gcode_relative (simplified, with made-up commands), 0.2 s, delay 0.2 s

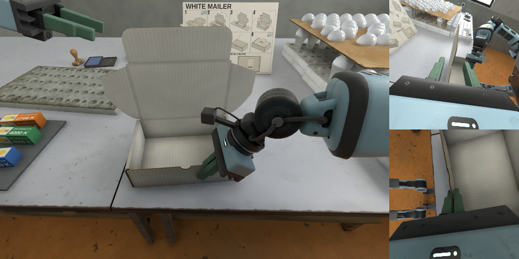R 467 14 797, -10 56 -82, 98 19 1, 3. L 599 244 1054, 17 -93 -33, -98 -19 3, 45. Base. Head 6 44. Camera 243 9 1150, 72 8 -69, 10 -99 0

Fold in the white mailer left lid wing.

T1 G91 G1 X0.0 Y0.0 Z0.0 A0.0 B0.0 C0.0 S0.3
T2 G91 G1 X3.3 Y-24.5 Z-7.8 A0.6 B-0.7 C0.0 S44.5
